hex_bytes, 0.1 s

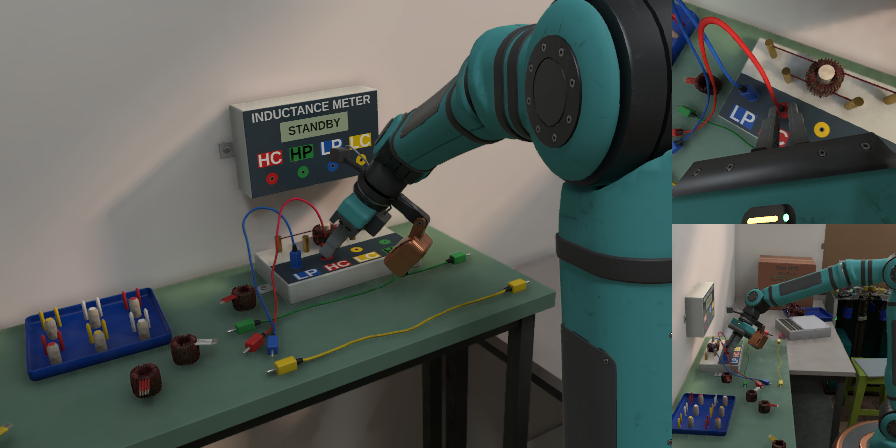R -34 431 975, -56 79 25, 41 1 91, 13. Camera 488, -2 37 93, 100 6 0

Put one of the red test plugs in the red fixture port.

8008008007F98037F7FF3
